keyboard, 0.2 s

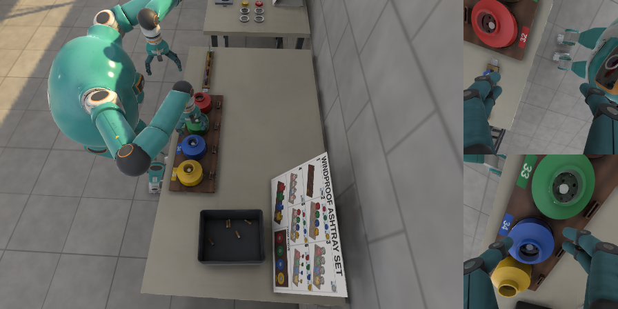R -174 881 596, 1 100 0, 89 -1 46, 73, tips 0 -50 145, 12 40 147, -12 40 146. L -309 795 861, 1 100 -1, -97 1 -25, 118, tips 0 68 145, 12 -67 147, -12 -67 147. Base. Camera 992, -1 88 47, 100 1 0

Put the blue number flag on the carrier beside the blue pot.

R> d4 r1 w60 e5 x19 thumb 0 5 0 index 0 -7 0 middle 0 -7 0 L> a27 r15 w35 e7
